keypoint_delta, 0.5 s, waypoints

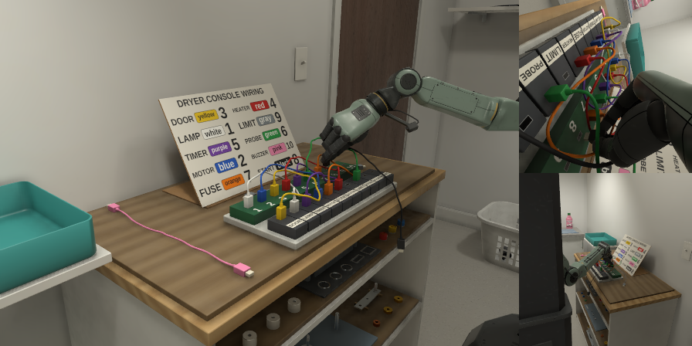R 183 316 1074, -48 80 37, -67 -7 -74, 3, tips 19 41 149, 21 72 150, 8 54 75, -14 52 67. Base. Camera 1267, 0 32 95, 100 0 0

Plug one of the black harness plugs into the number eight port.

R501509501499502494505502502t502517495i503483494m500500499r500499499 B500500500
